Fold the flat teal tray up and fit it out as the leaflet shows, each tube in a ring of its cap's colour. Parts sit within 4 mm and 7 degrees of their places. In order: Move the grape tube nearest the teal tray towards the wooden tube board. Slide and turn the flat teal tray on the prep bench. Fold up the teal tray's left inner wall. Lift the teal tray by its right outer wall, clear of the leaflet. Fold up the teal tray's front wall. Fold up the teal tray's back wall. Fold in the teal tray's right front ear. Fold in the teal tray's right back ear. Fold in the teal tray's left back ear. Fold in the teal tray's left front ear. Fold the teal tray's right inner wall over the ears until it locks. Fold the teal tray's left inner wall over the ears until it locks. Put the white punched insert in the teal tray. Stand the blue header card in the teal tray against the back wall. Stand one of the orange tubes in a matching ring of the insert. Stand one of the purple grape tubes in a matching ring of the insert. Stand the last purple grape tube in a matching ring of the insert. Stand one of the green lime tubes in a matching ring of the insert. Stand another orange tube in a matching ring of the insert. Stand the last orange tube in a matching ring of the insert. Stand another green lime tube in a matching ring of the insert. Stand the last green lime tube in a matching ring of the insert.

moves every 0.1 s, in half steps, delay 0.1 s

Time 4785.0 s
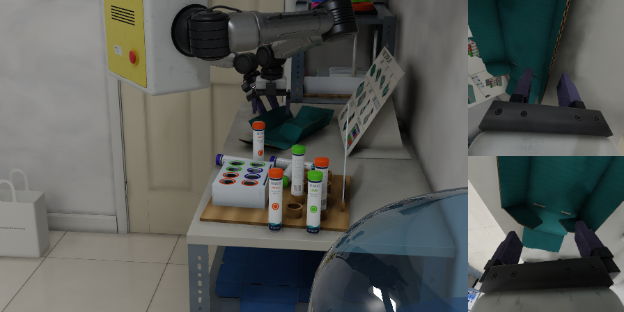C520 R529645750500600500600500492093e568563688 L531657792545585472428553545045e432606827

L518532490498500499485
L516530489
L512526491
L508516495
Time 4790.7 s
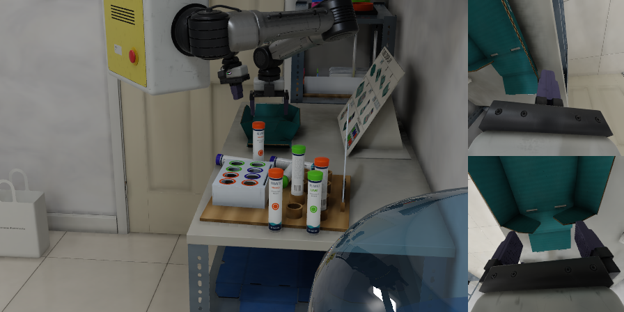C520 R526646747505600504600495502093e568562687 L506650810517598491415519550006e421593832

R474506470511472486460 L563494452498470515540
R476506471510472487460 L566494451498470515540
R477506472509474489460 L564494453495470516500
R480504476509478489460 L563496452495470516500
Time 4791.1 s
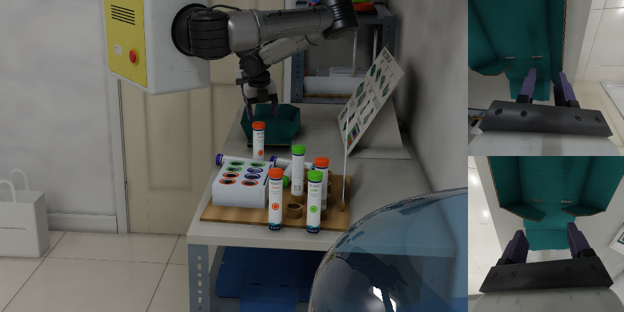C520 R521647740513598514596484522060e568561687 L519648800508599492405510529042e440598829

R487502487506488494460 L558500456498472515500
R495500497501496498460 L550510461497476512500
R500500500500500500463 L532534475497486508500
Re499494502 L514558490
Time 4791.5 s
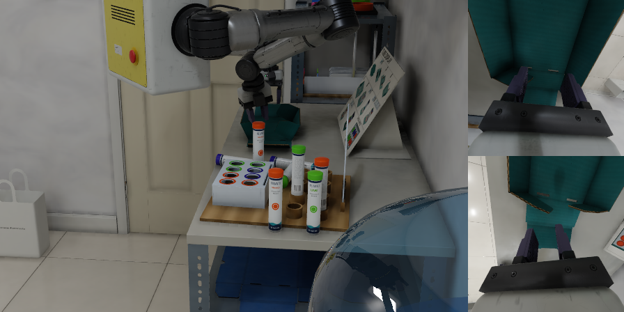C520 R518647738515597519594480529024e568561688 L531650791500599490400501510060e455602823

L502570497500498500500
R500504500 L499568497
R502520501 L500554500
R500538500 L499540502
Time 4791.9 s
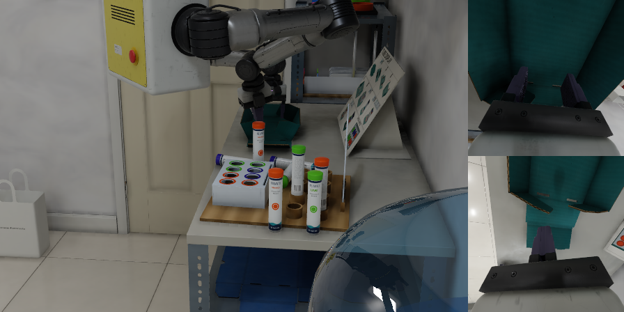C520 R519648738515597519594480528000e568562688 L532664790499599490400500508060e455608820

R498552499 L497532501
R500556500 L500528500
R501550498 L500524500
R502540501e491528511
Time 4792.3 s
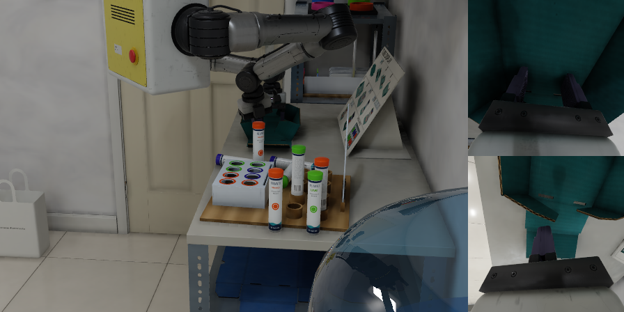C520 R518659738515597519594480528000e567571689 L532668790499599490400500508060e455609819

R502524515 L498524499
R502508532500502504500
R507496537499512513500
R514490534498520522500
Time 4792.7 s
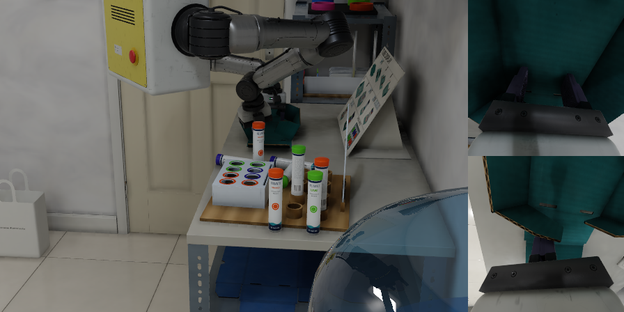C520 R519664743513597518595482527000e566574691 L532668790499600491400500508060e455610819

R516490536498524527500
R512494541499524525500
R500504545496526521500
R490512543497526517500
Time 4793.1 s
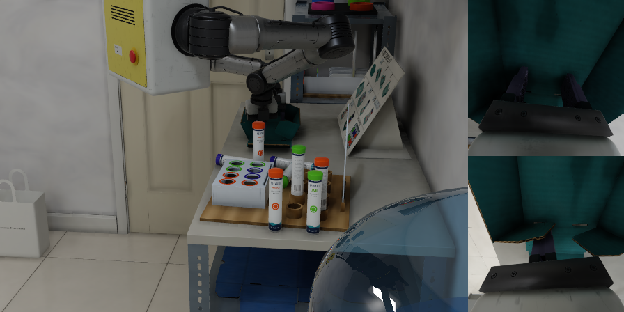C520 R521662752498599516600500509000e566577690 L532668790499600491400500508060e455610819

R481514535496520510500
R479514527498516503500e479518527
R480516521499512502500e481514523
R484514514502508501500e485514517
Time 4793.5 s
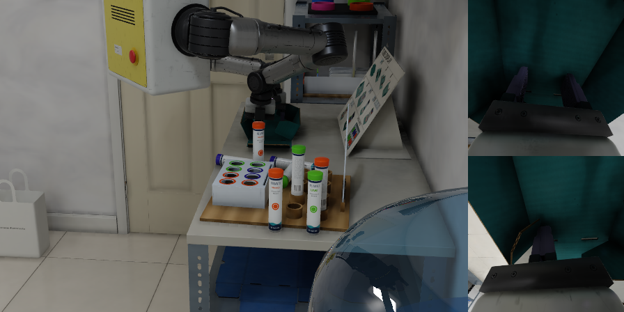C520 R517665759494599514600507494000e562581695 L532668790499600491400500508060e455609819

R501504494501502498500e500500500
R522492471500498493500e514484485
R538482458500494488500e523472474
R537472455498494487500e525462471
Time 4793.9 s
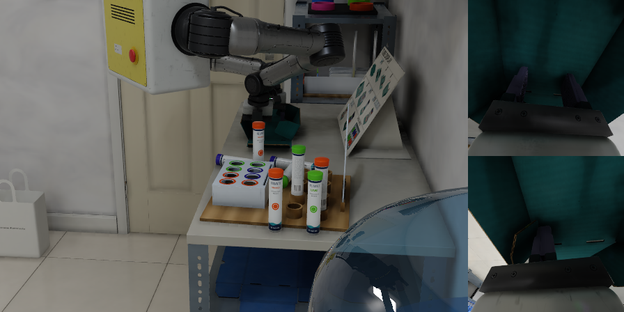C520 R519666757497599514600504494000e564579692 L532668790499600491400500508060e455609819

R525450459497500493500e524450473
R512432465494504499540 Le501504498
R512430481490506501540
R519442495487506502540
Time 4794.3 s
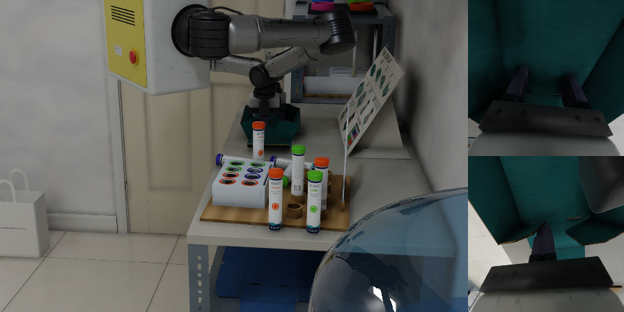C520 R524654749501599511600500493000e568567687 L532668790499600491400500508060e455609819

R523464505485504502540
R523478512485500502540
R514490508490500501540
R506498501496500500540
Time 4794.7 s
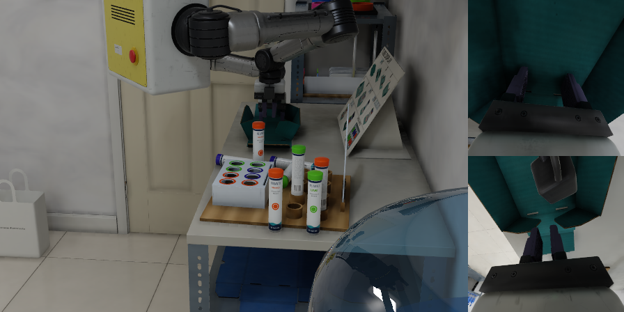C520 R528647750500600501600500491026e568564688 L532668790499600491400500508060e455609819

R501500498498500499540
R501500498500500500540
R501500498500500500540
R501500498500500500536
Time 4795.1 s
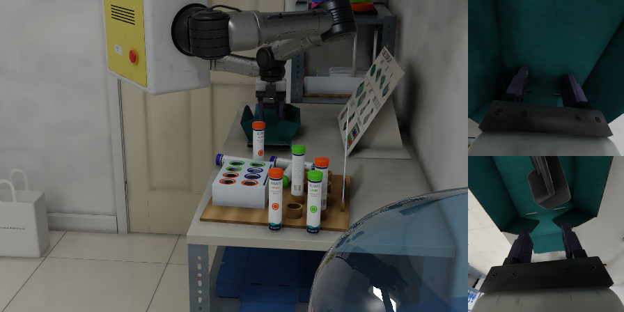C520 R529647750500600500600500491062e568564688 L532668790499600491400500508060e455609819

hold
hold
hold
hold
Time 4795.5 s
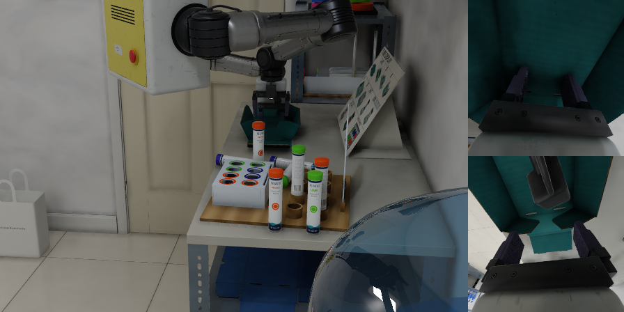C520 R529647750500600500600500491093e568564688 L532668790499600491400500508060e455609819

R501502498
R502502497
hold
hold
hold
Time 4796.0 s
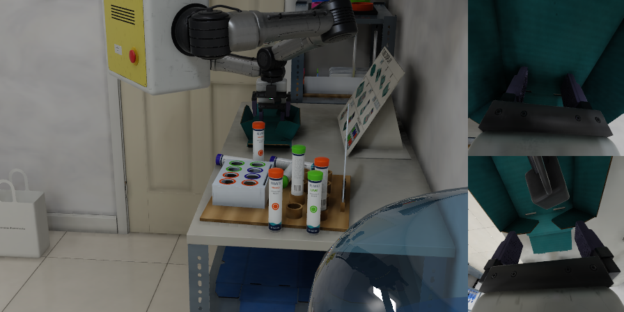C520 R529647750500600500600500491093e568564688 L532668790499600491400500508060e455609819

R499512494
R501524491500500500489 L498520499
R500522493 L498502499
R500512496500500500476 L499480497497500501460
R498506499 L501446498498500499460
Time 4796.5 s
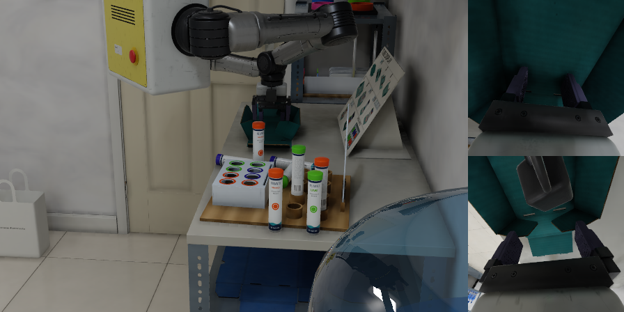C520 R529650749500600500600500491093e568566688 L532667790499600490400500508060e455608820

R499504502500500500464 L501422503500502500460
R501506503 L493420507500504500500
R502508501500500500469 L483432513499506497460
R500510500 L464460527501516491460
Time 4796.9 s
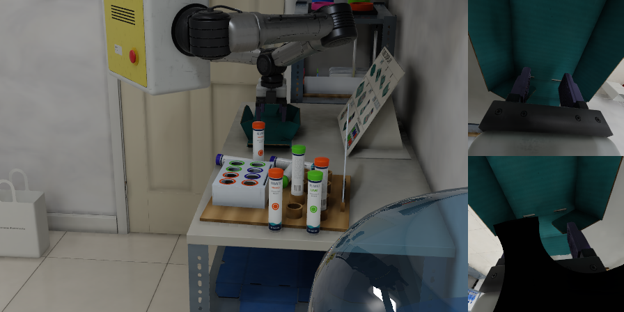C520 R529651749500600500600500491060e568567688 L531652791500600490401501510042e453601824

R499512502500500500473 L448488543504528486462
R497514501 L437502553505532484500
R497514501500500500477 L434506553503534483500
R500516500 L434506553503534483500
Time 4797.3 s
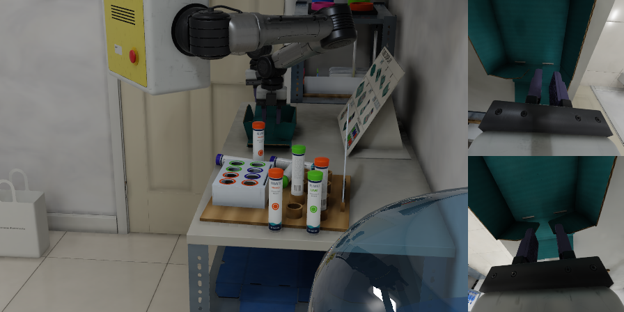C520 R529653749500600500600500491025e568569689 L519648800508599492405510530008e435597830

R500518500500500500480 L434508553503532483500
R501518498 L440514548503530483500
R500514500 L450526539504528486500
R501514498 L468550525503518492500
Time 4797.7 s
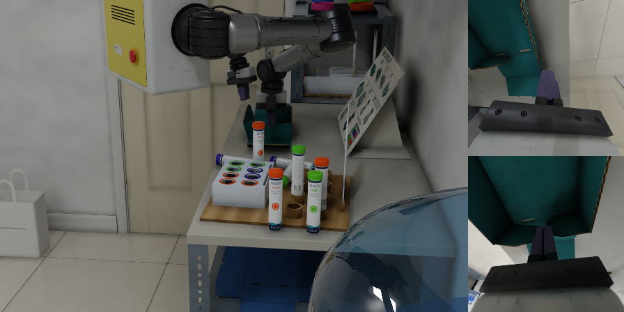C520 R529657749500600500600500491000e567571689 L506651811519598491417521552000e417593832

R501518498500500500512 L485572512
L496570502
R500514500 L498552499
R500512500 L498526499
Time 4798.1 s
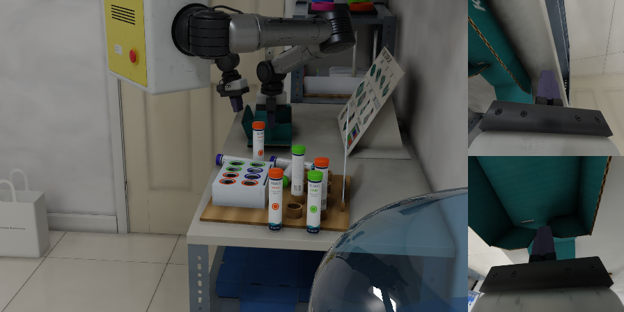C520 R529657749500600500600500491000e567571689 L503664814521597491420522556000e416597830

R501510498
L502500501
hold
hold
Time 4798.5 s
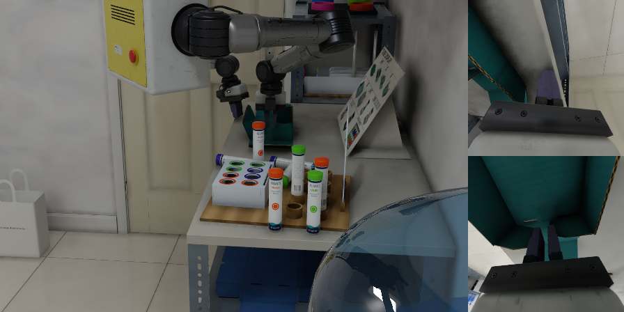C520 R528657750500600500600500491010e567571689 L503666814520597491420522556000e416598830

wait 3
L518498497498500499500
L533496497498500496500
L544496497
L549496497498500496500e540506499
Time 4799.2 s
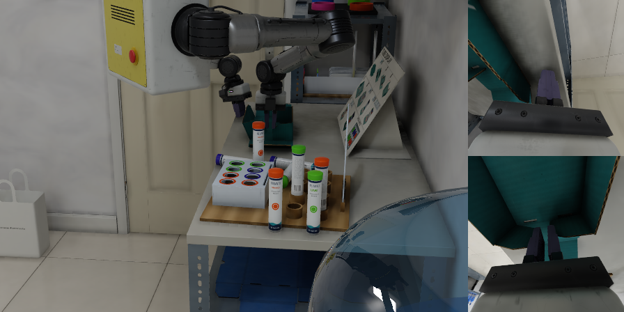C520 R529657750500600500600500491010e567571689 L508666814522597490420524556000e421599830

L551496494494500499500
L549496493493498500500
L542498493492498502500
L532500494491498504500
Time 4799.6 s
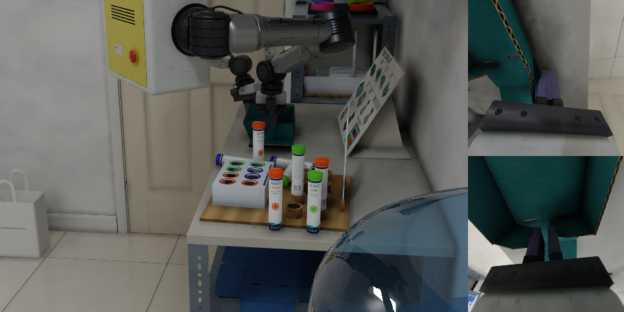C520 R529657750500600500600500491010e567571689 L518665813523596486420527554000e430601829

L517502496
L505502496497500501500
hold
hold
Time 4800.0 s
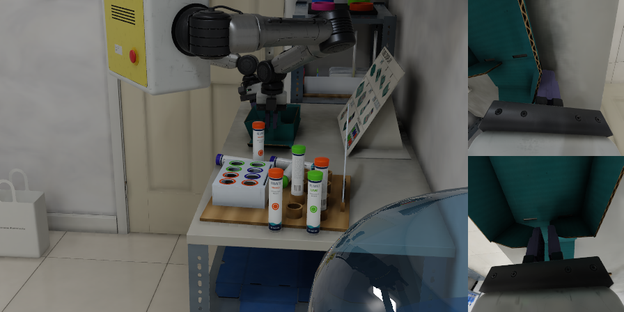C520 R529657750501600500600499491010e567571689 L522665812521596482420528553000e432602828

R499514497 L508502498500504500500
R502516497 L518502497500508500500
L523502498500508500500
L523504498500508500500
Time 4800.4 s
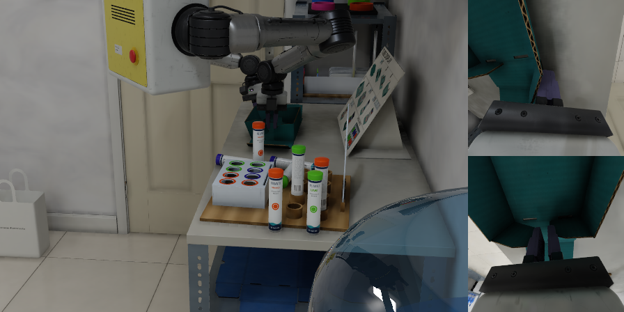C520 R530657750501600501600499491010e567571689 L525665812521596481422528556000e436603828

L522504499502510501500
L520504498502508501500
L511502497500504500500
L502502497500502500500
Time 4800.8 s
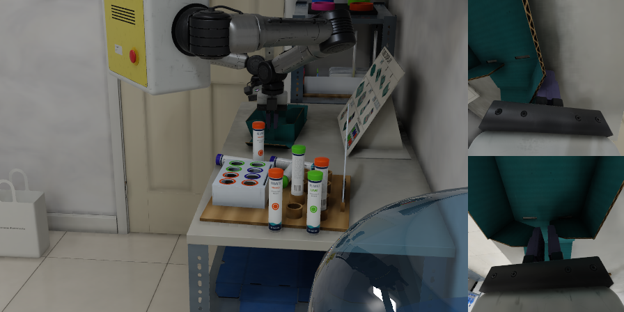C520 R530657750501600501600499491010e567571689 L529666813519596480425527560000e440603827

L499502497
hold
L498502499501502498500
L496504507508510495500
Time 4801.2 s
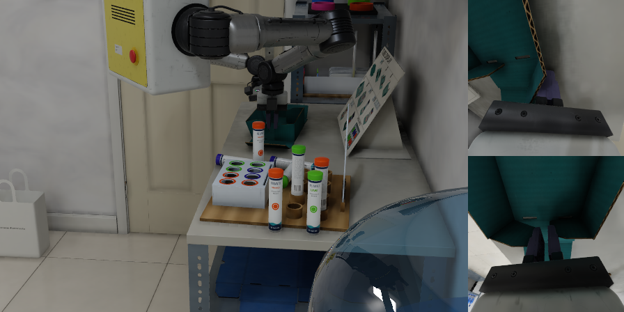C520 R530657750501600501600499491010e567571689 L529666813520596480426528561000e440603827

L489504514513518494500
L473504516513514498500
R496514495 L457502516
R496498495e501494498 L454502514502500504500
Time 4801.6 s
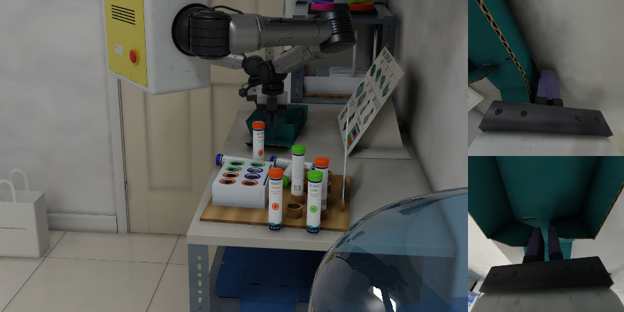C520 R530657750501600501600499491011e567571689 L524666816520597486432524570000e435602828

R496482495e502484497 L458502511502500504500
R499464497e505474496 L478500505
R502458501500500500506e506468494 L493500503
R504462505500502500500
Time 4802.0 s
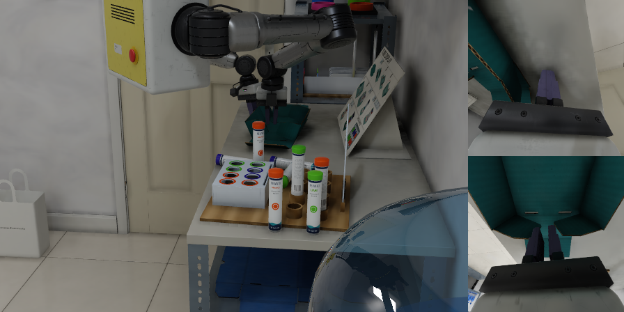C520 R529651749500600500600500491012e568566688 L518667817519597487432522570000e431601829

R504468512502506501520
R509486520504510500500
R513494525508512498520
R514498527508514498500
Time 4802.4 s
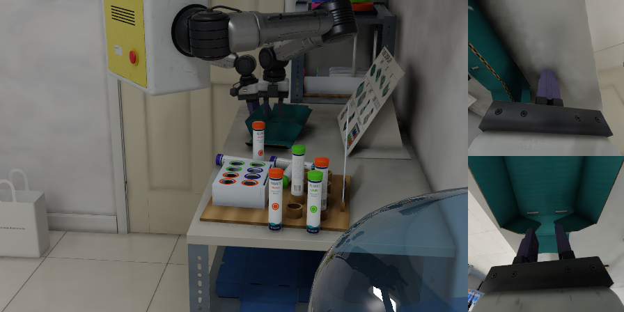C520 R531647753501600504599500485040e568564688 L518666818519597487432522570000e431601829

R513500529508516498519
R513500529508516498500
R513500525508514498500
R508500514
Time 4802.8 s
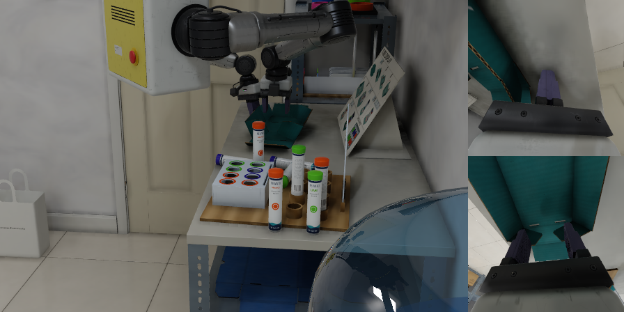C520 R534646759503600509596500474059e567565689 L518666818519597487432522570000e431601829

hold
hold
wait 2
R500518500
R499538502
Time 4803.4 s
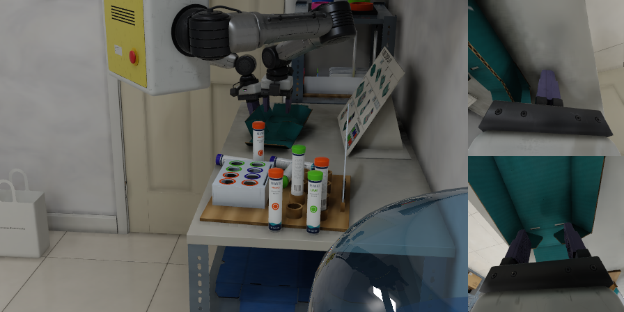C520 R534647760503599510596500473059e567566690 L518666818519597487432522570000e431601829

R499556502e493532507
R499564502500498500500e490536513
R499564502
R498560499
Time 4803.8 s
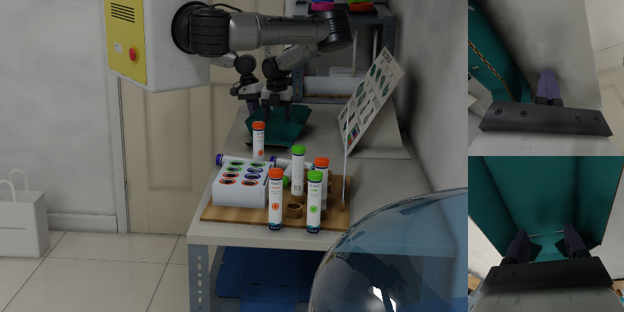C520 R534659760503599510596500474059e565575692 L518667818519597487432522570000e431601829

R500544500
R500536500 L504500500
R498528499 L519500495498500499500
R499524497 L538500488498498496500
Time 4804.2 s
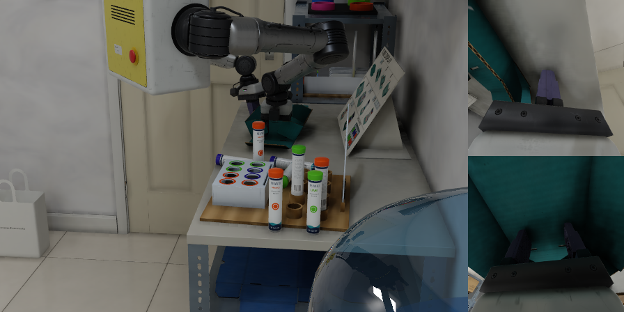C520 R534668760503599510596500474059e564580693 L519666817519597487432522570000e432601829

R499526497 L550500484495496497500
L553500483493496500500
R499526497503498499500 L549498481489496507500
L543494480488492511500
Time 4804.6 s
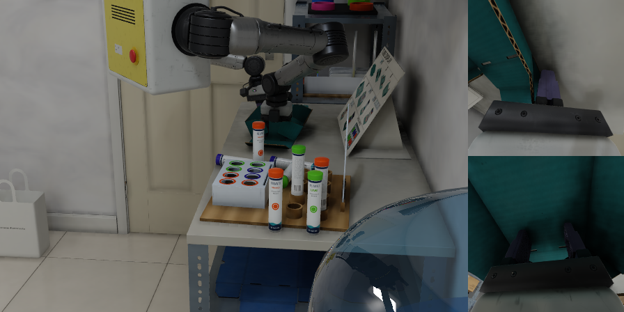C520 R534668760502600509596500474059e564580693 L530666814520597483430526567000e443604826

L533490481491488518500
L525486483493486519500
L512490489496492514500
hold
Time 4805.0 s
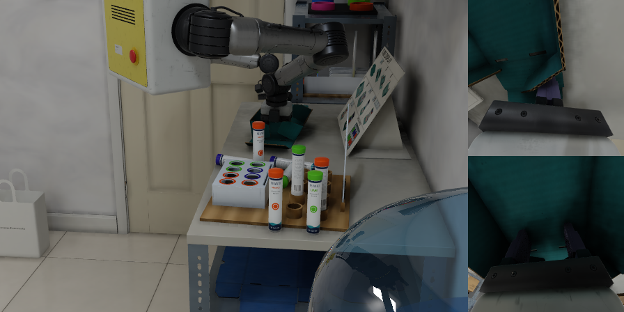C520 R534668760502600509596500474059e564580693 L537664810510597477422522559000e452604823

hold
hold
L498502499
L499500497502498501500
